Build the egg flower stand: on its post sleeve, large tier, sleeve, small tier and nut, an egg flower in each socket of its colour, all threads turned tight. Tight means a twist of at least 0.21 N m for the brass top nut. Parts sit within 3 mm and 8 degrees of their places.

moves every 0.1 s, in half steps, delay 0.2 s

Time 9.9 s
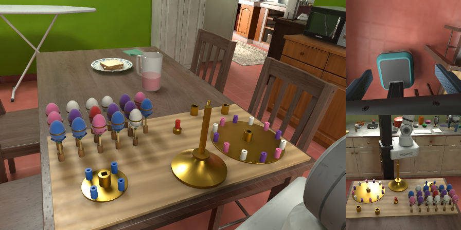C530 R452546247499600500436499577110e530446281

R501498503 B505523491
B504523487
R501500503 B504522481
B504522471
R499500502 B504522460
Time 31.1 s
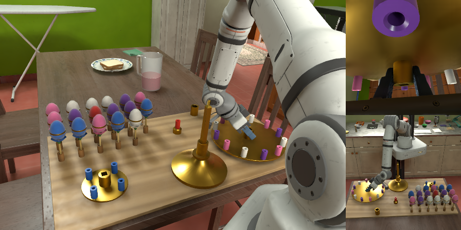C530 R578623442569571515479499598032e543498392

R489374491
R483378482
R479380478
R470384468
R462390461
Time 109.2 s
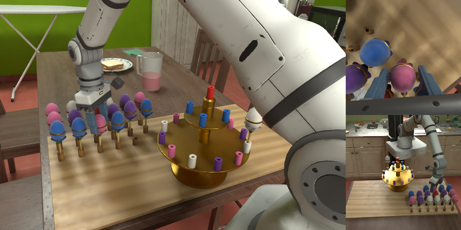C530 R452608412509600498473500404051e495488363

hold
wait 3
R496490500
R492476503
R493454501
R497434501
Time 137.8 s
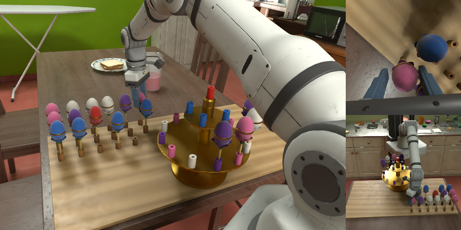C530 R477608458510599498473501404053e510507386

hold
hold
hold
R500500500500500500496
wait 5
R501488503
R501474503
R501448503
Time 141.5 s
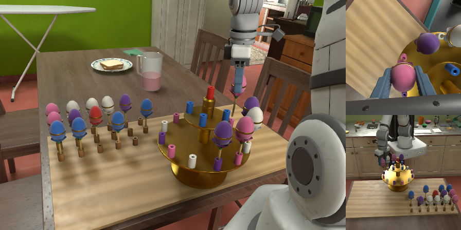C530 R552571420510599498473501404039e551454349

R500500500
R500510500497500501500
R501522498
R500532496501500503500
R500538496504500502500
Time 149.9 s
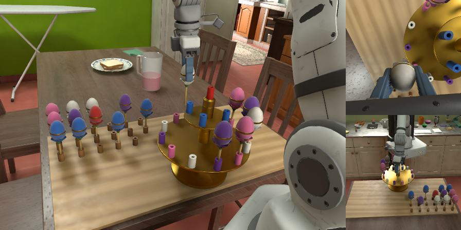C530 R518570431510599503516501401039e535460357

R561496493
R557500493
R545508495
R531514498
R515512500
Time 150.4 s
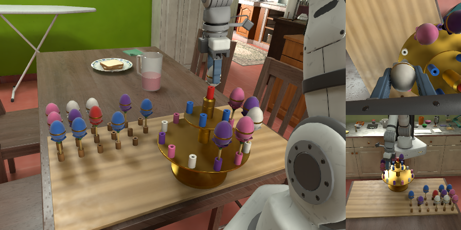C530 R536569429510599503516501401039e544456353

R504504500
hold
hold
R498510499502500501500
R498522499503500503500
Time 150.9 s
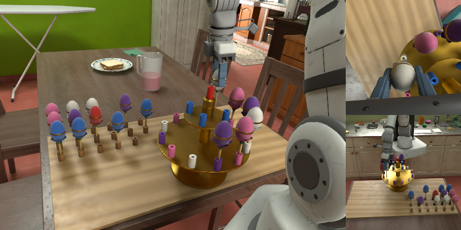C530 R539571428511599503516501401039e545457354

R499534497503500503500
R502538496503500503500
R502538496504500502500
R502530496504500502514
R501518498
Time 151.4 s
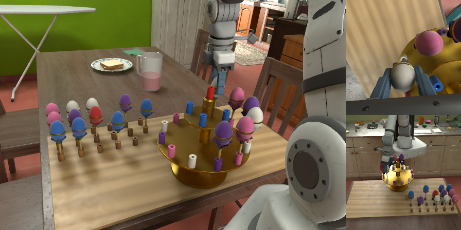C530 R539578428509600505516503401039e545458356

hold
hold
hold
hold
hold
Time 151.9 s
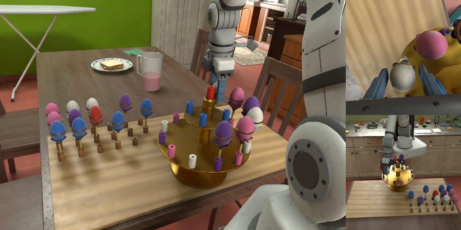C530 R539581428508599506516505401053e545459357

hold
R500478500
R498452499
R489432500500502500500
R480432501500504500500
R467458502500504500500
R454486503500504500500
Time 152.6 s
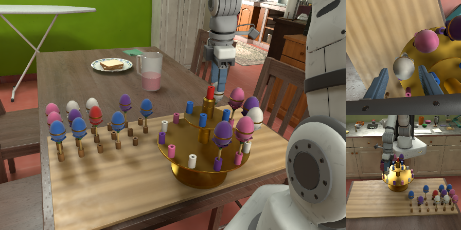C530 R538572428508599506516505401053e545456353

R430506506498508499500
R408514508498514499500
R390518509498518499500
R385518511500518500500
R383518512500518500500
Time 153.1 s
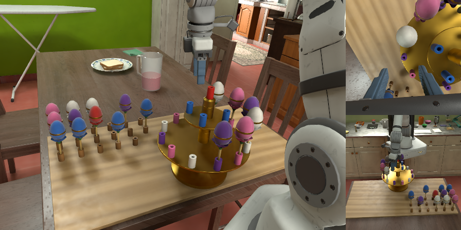C530 R521570429509599505508504400053e539457353

R384518513497520501500
R382518514497520501500
R384518515499520502500
R384518515500520500500
R384516513500520500500
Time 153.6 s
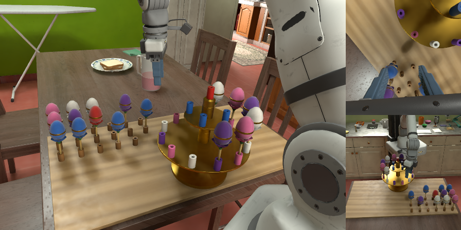C530 R491574432510599501491502400053e524466361

R384518515497518501500
R384518515497518501500
R385524516499518502500
R386530514500518500500
R395544513500514500500
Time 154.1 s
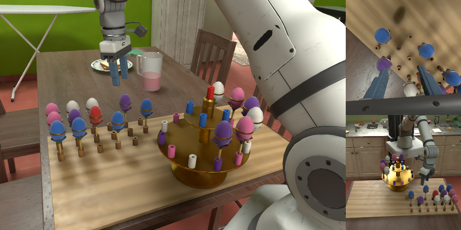C530 R461579436510599498474501404053e508481368

R409556512500510500500
R441556508
R471546503501502503500
R493526501
hold
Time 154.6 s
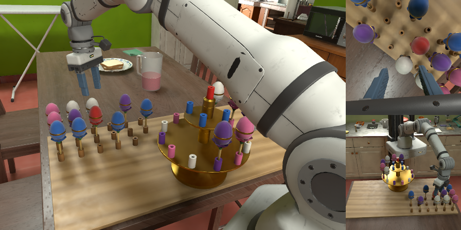C530 R439591439510599497465501406053e493505373

R500500500500500500500
hold
hold
R502514501
R503530499
R503552499
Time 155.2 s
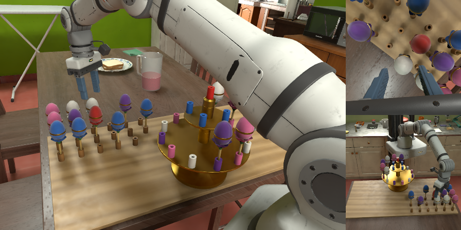C530 R439594439510600497464501407053e492507374

R502560501
R503554499
R500538500
R500518500
R500508500
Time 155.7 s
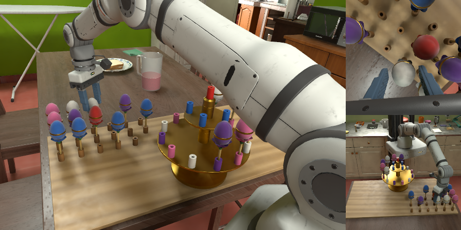C530 R439605439510599497464501407053e491512375

hold
R501498498500500500482
hold
hold
R500500500
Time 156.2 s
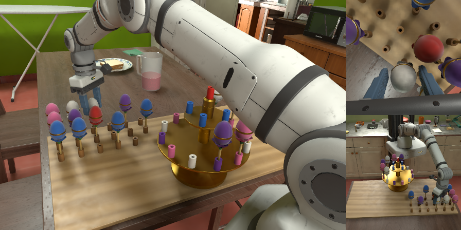C530 R439608439510599497464501407053e490514375

hold
hold
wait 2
R495490502
R492478503
R493456501
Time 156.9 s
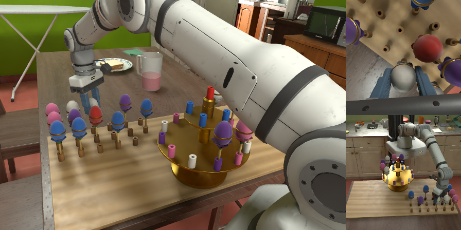C530 R439608439510599497464501407039e490514375

R497436501
R501412498500496500500
R506396496500492500500
R516388487500488500500
R528392479500484500500
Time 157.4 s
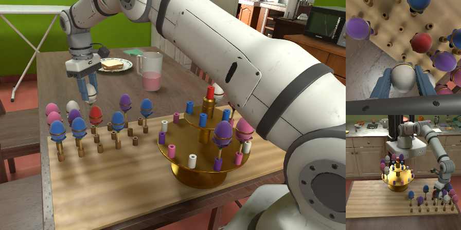C530 R438593439510599497466501406039e491509374

R546410467500480500500
R556432458498478499500
R555460460498480499500
R546482467498484499500
R549496464501484498500
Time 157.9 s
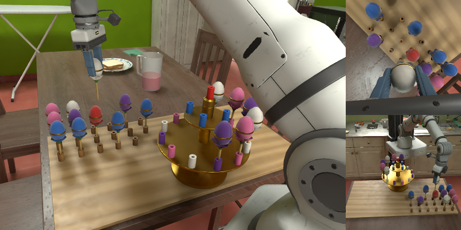C530 R448570432510600499481501402039e499486366

R560498453501482498500
R574494440500478500500
R584494433500476500500
R587496430498474499500
R586496427498472499500
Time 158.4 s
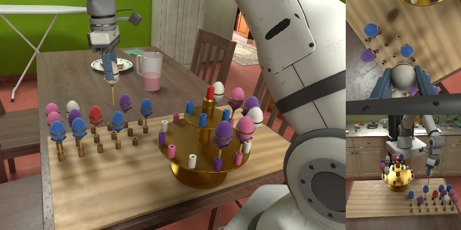C530 R463569420510599501498501400039e509471357

R586496427498472499500
R586496427500474500500
R586496427500474500500
R586496427500474500500
R584496427499472497500
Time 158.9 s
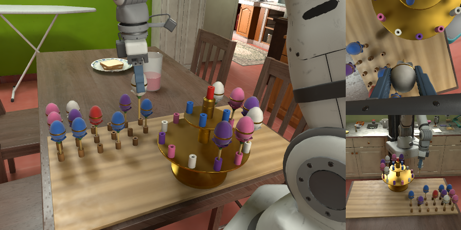C530 R485568402509599504522502402039e523455342

R585496425499474497500
R584496427498476499500
R584498427500480500500
R578498431500486500500
R568502439498492499500
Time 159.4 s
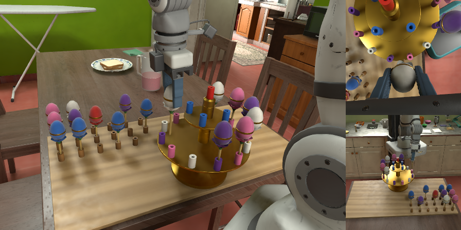C530 R507567383509599506544501410039e538446325

R545514460498496499500
R524526479
R507520494
R501508498
hold
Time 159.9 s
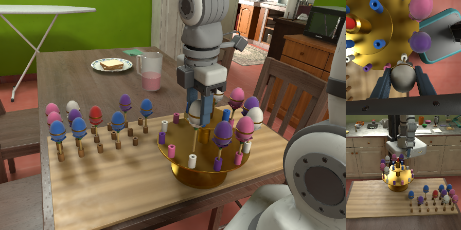C530 R519571372509599506549501413039e546443314

hold
R499510502
R499522502
R500534500503500499500
R498538499503500497500
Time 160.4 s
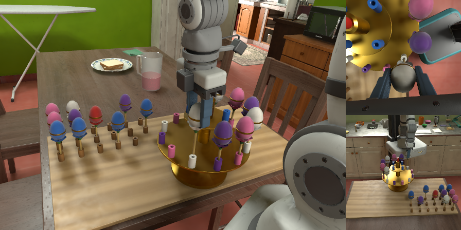C530 R519572372509599506549501413039e546444316

R496536498502498496500
R496530498502500496513
R498518499501500498500
hold
hold
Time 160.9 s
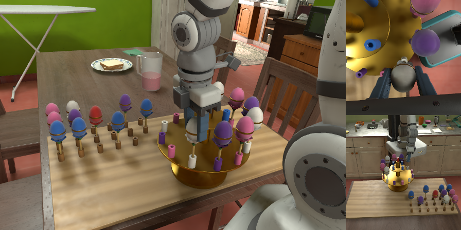C530 R518581372511599507549501413044e540445323

hold
hold
R500478500
R500454500
R499424502
R497408507
